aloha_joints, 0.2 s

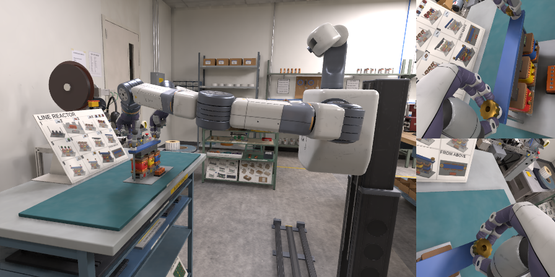R joints 88 3 -65 44 33 -100 78, 748 -118 1026, -1 0 -100, 67 -74 0, 20, tips 15 30 123, 24 65 125, 5 66 125, -10 43 56, -22 41 51. L joints 94 16 -83 40 105 -66 -31, 750 93 1027, 0 0 -100, -60 80 0, 21, tips 15 -29 123, 24 -66 125, 6 -65 125, -10 -42 56, -22 -41 51. Torso joints 650. Base. Camera 277 977 1223, 20 -96 -18, -98 -21 2
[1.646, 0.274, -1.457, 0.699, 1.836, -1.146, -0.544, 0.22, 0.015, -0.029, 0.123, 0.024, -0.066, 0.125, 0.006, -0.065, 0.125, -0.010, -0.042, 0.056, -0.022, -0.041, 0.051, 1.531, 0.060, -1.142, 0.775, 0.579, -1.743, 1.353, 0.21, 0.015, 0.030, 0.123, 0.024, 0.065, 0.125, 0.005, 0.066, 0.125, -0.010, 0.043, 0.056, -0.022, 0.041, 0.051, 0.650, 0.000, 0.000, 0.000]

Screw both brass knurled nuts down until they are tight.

[1.649, 0.275, -1.460, 0.708, 1.833, -1.145, -0.532, 0.07, 0.018, -0.059, 0.110, 0.022, -0.049, 0.120, 0.006, -0.052, 0.119, -0.010, -0.042, 0.056, -0.021, -0.041, 0.051, 1.531, 0.064, -1.141, 0.782, 0.580, -1.746, 1.352, 0.05, 0.019, 0.061, 0.110, 0.021, 0.048, 0.120, 0.005, 0.049, 0.118, -0.011, 0.043, 0.056, -0.021, 0.041, 0.051, 0.650, 0.000, 0.000, 0.000]
